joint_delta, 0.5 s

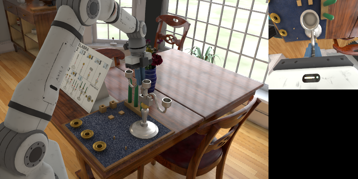R joints -37 37 83 -11 65 117, 558 329 255, 5 -18 -98, 97 26 0, 10. Torso joints 519. Base. Camera 109 -573 787, 37 79 -49, 91 -41 3

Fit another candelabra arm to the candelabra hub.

R501507505499487502490 B500500500
